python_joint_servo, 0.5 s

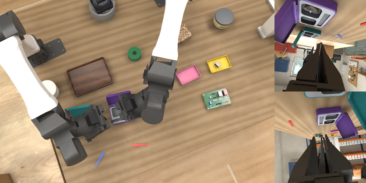R joints 2 16 102 53 41 -79, 421 -190 959, 8 75 -65, -100 9 -2, 22. L joints 40 43 64 39 52 -43, 428 -119 957, -6 -76 -65, 100 -9 1, 4. Camera 570 -152 1817, -22 12 -97, 47 88 0
right.servo_j([0.030, 0.280, 1.778, 0.923, 0.724, -1.386])
right.gripper.move(0.022)
left.servo_j([0.703, 0.751, 1.121, 0.676, 0.906, -0.750])
left.gripper.move(0.004)

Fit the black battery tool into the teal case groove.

right.servo_j([0.066, 0.268, 1.823, 0.818, 0.713, -1.302])
left.gripper.move(0.002)
